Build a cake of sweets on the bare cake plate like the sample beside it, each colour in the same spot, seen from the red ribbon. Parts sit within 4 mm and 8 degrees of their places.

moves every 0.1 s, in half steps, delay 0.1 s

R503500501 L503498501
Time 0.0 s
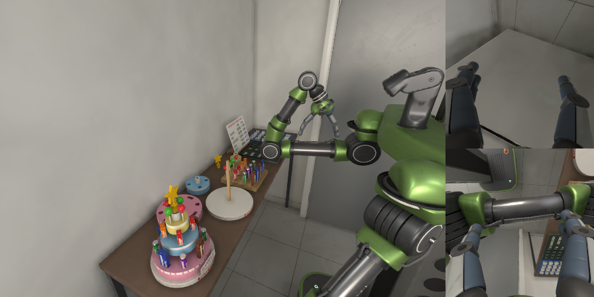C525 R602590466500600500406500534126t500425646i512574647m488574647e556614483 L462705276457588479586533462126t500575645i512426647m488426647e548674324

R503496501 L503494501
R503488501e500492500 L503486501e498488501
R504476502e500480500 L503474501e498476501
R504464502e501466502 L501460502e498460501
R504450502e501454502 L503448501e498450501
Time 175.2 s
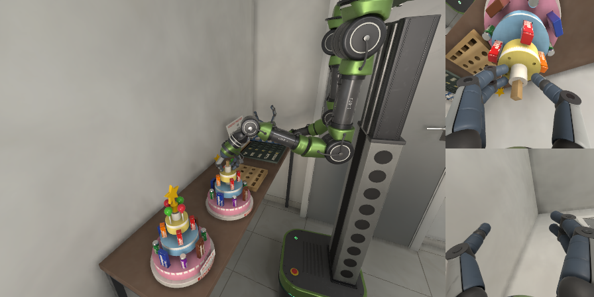C525 R564597588468407516590465473100t500441646i512558647m488558647e652593530 L500623455485593533410501457038t500528646i512473646m488473647e607594433

R496520481451494520500
R496520481451492520500
R498520480451492520500
R498520478451492520500
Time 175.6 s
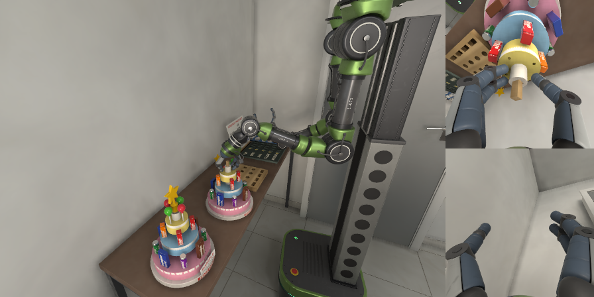C525 R563600586477411539594469486100t500441646i512558647m488558647e655593532 L500623455485593533410501457038t500528646i512473646m488473647e607594433

R498518478451494520500
R498518478451494520500
R497518476451494520500
R497518476449494521500
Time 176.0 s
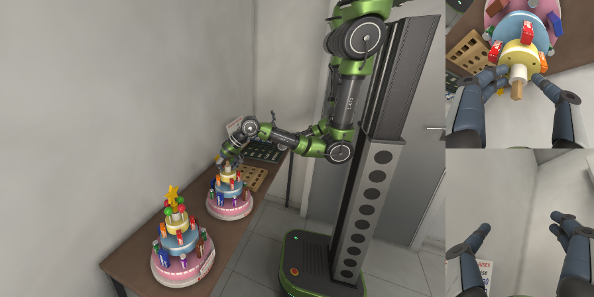C525 R562603583484422561597477496100t500441646i512558647m488558647e658593535 L500623455485593533410501457038t500528646i512473646m488473647e606594433

R498518473449494521500
R499518475453494519500
R500512481466496513500
hold
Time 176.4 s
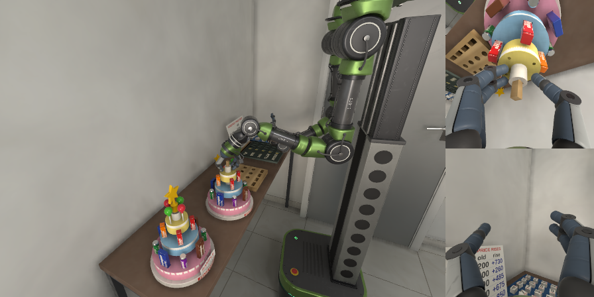C525 R562607580489440579599488504100t500441646i512558647m488558647e659592538 L500624455485593533410501457038t500528646i512473646m488473647e606594433

R501502495
hold
hold
hold
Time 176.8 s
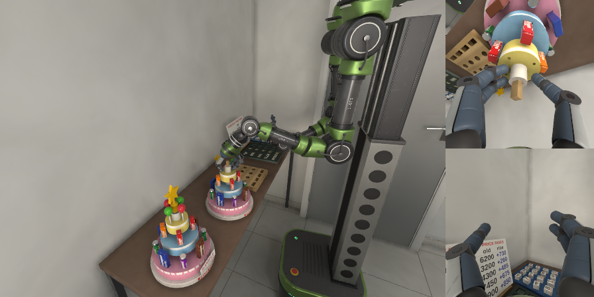C525 R562607579490444582599490506100t500441646i512558647m488558647e659592538 L500623455485593533410501457038t500528646i512473646m488473647e606594433

hold
hold
R503500501
R502500503 L503498501
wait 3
R502504492484498505500
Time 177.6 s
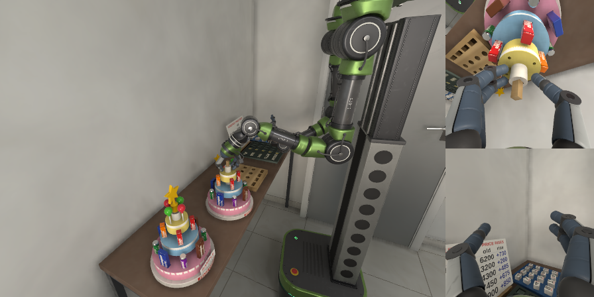C525 R562607579490444582599490506100t500441646i512558647m488558647e659592538 L500623456485593533410501457038t500528646i512473646m488473647e607594433

R500508481469496511500
R500514472455496515500
R498516469452496517500
R498516466449496516500
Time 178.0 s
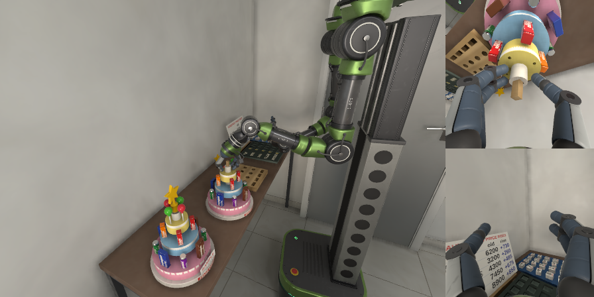C525 R562610576491460591600498509100t500441646i512558647m488558647e660592540 L500623456485593533410501457038t500528646i512473646m488473647e607594433

R498516466449496516500 L503496501
R498516466449496516500
R497516464449496516500 L503492501
R497514464447496517500 L502478499
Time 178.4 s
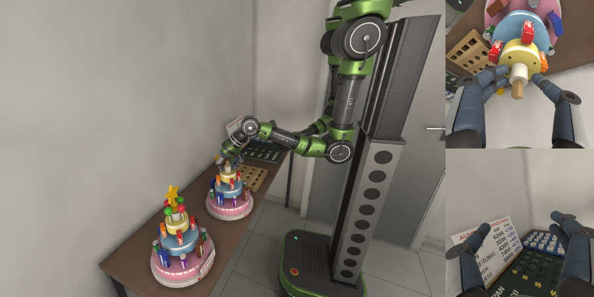C525 R561613570491488599599510510100t500441646i512558647m488558647e660592543 L500623456485593533410501457038t500528646i512473646m488473647e607594433

R496514463447496517500 L502462499
R498514462449498516500 L502446499
R498514462449498516500 L503436501
R499512463449498516500 L504442507499500498500
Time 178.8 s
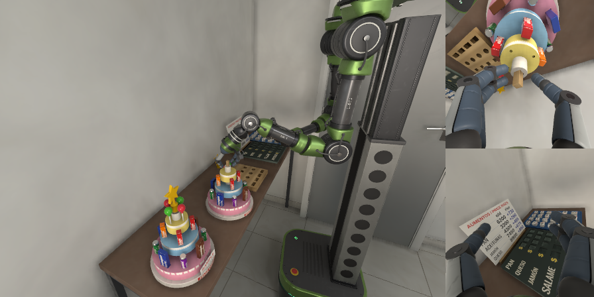C525 R560616565490515598597521507100t500441646i512558647m488558647e660592545 L500615456485593533410501457038t500528646i512473646m488473647e604594433

R499512463449498516500 L506456518
R499510463449498516500 L509478543495504496500
R499512463449498516500 L511498570492508495500
R499510463449498516500 L515518600487510494500
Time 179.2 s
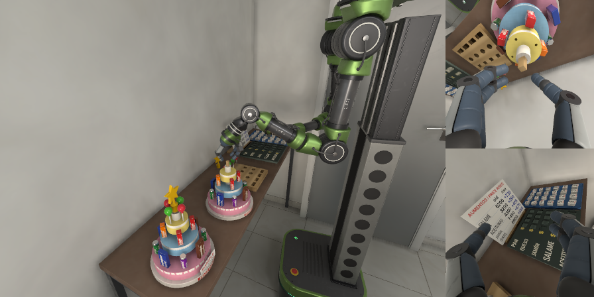C525 R560619559486540590595531501100t500441646i512558647m488558647e661592546 L501612462488594531409502459038t500528646i512473646m488473647e601594434

R499510463449498516500 L520530623484512493500
R499510463447498517500 L522540636483514491500
R499510463447500517500 L525546641483514491500
R501510462447500517500 L525548641483514491500
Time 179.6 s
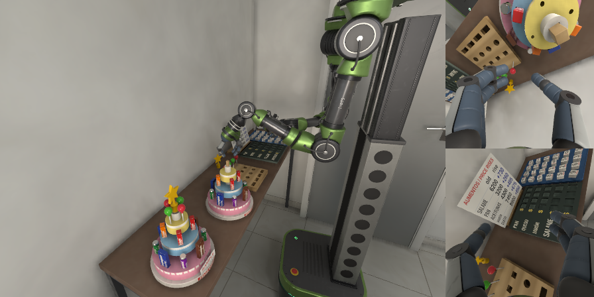C525 R559621554481560578592538493100t500441646i512558647m488558647e663591548 L504617480494597524407503464038t500528646i512473646m488473647e596593438

R501510462449500516500 L524548642483514491500
R503508461450500518500 L524548642483516491500
R502508460450500518500 L524550642483516491500
R503508459449500516500 L524550642483516491500
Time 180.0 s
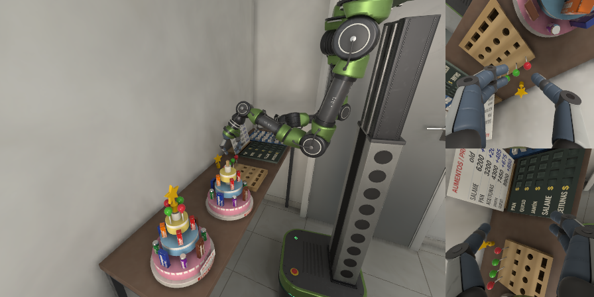C525 R559623546474579556588543480100t500441646i512558647m488558647e666590549 L507626505501599513404504472038t500528646i512473646m488473647e589591447

R503508459449500516500 L524550642483514491500
R503506459447500517500 L525552641483514491500
R503506459447502517500 L525554636483514491500
R504506456449502516500 L521554622486512492500
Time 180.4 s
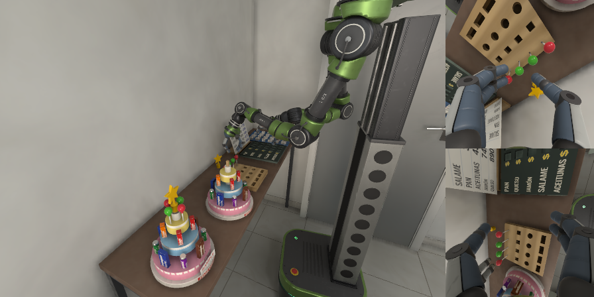C525 R559625540468588536585544470100t500441646i512558647m488558647e671589550 L510634524506600505403506478038t500528646i512473646m488473647e581586461

R503506454449502516500 L519552603489510493500
R503508454449502516500 L514546571492508495500
R502506452449504516500 L510538541
R504506451449504516500 L505526516
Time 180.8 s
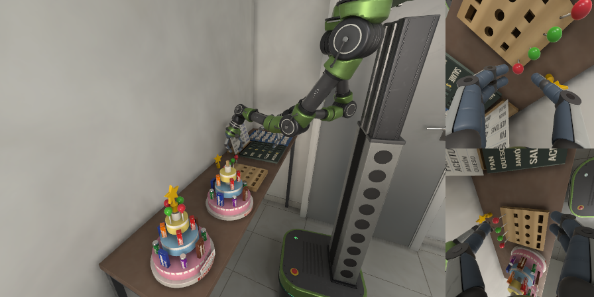C525 R559626532459591509580540455100t500441646i512558647m488558647e676587551 L513642538509600498402509483038t500528646i512473646m488473647e577580472

R503506450448504514500
R503506450448504514500 L502504499
R502506452448506514500
R500504453448506514500
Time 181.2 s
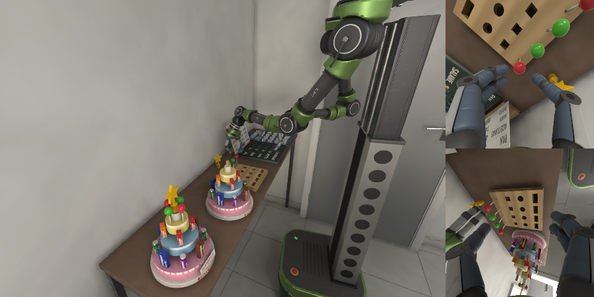C525 R559627525453587488576533444100t500441646i512558647m488558647e680585551 L513643539509600498402509483038t500528646i512473646m488473647e576580473

R501506455447506513500
R501504455447506513500
R502504457449508512500
R503502459449508512500
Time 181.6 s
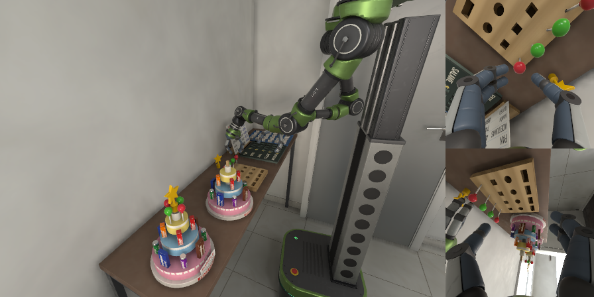C525 R559628517446576464572519433100t500441646i512558647m488558647e684583550 L513643539509600499402509483038t500528646i512473646m488473647e576580473

R503502461448508510500
R503502466452506510500
R503506470458506508500
R503514477468504505500
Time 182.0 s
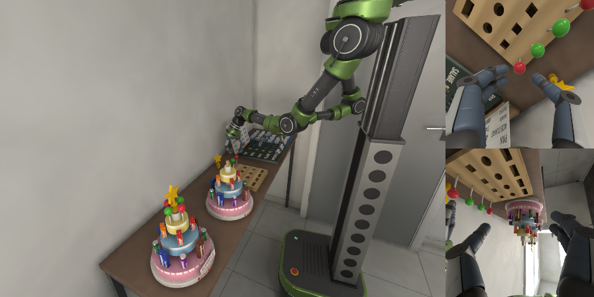C525 R559628512441563450569506428100t500441646i512558647m488558647e687582549 L513643539509600499402509483038t500528646i512473646m488473647e576580473

R504522484479504503500
R503520489
hold
R502504496498500501500
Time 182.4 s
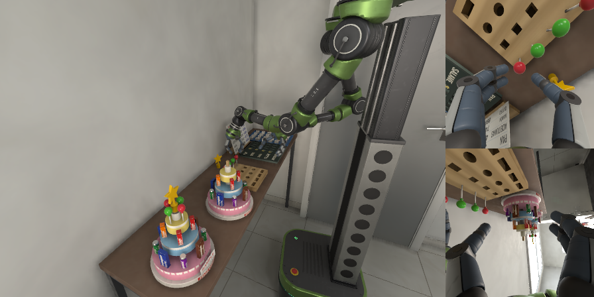C525 R559631510439557445567500426100t500441646i512558647m488558647e687582549 L513643539509600499402509483038t500528646i512473646m488473647e576580473

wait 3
R501500497
hold
hold
L501500497
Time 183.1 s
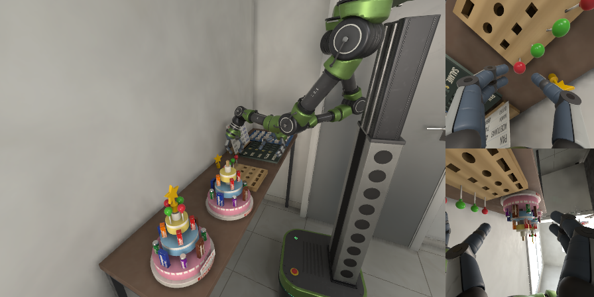C525 R559631510439557445567500426100t500441646i512558647m488558647e687582549 L513644539509600499402509483038t500528646i512473646m488473647e576580473

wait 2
L501512497501500502500t500498500i500501500m500501500
L502526496499500503500t500493498i500505499m500505499
L504538495t500498500i500501500m500501500
L503540498499500503500t500493498i500505499m500506499
